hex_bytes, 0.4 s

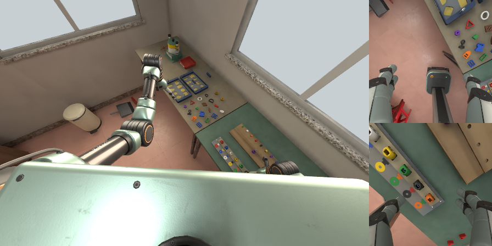R 419 783 66, 0 100 0, 100 0 -6, 101, tips 0 -59 146, 12 59 147, -12 58 147. L -138 591 489, 0 100 0, 100 0 -5, 126, tips 0 75 145, 12 -74 147, -12 -74 147. Base. Camera 853, 0 88 47, 100 0 0

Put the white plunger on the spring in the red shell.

B408447F97DF81362E66980085C804800758802800748802800800800800800800000800800800800800800800800800800800800
